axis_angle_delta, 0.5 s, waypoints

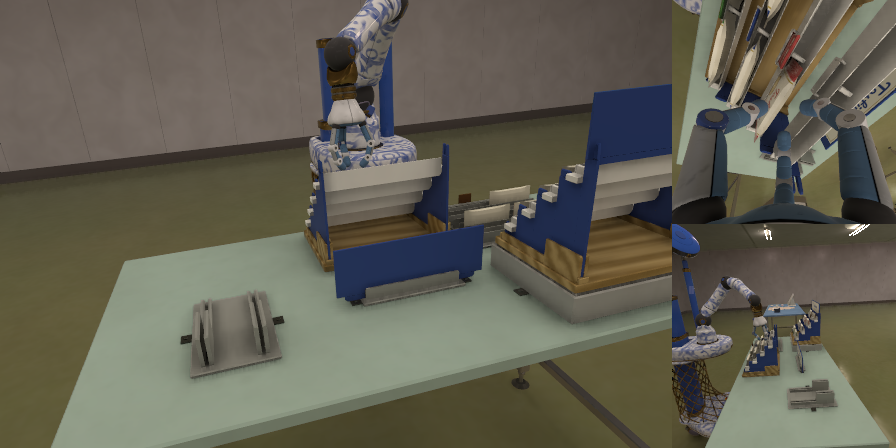R 517 -179 228, 13 0 -99, 99 0 13, 42, tips 0 -29 147, 25 14 147, -25 15 147. Base. Camera 1552 -500 492, -90 24 -36, 28 96 -7

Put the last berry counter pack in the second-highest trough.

position: 1.8 18.6 3.7; rotation: 0.11 0.99 -0.05 1.3; gripper: 4.3; thumb: 0.0 -0.1 0.1; index: 0.0 0.0 0.0; middle: 0.0 0.0 0.0
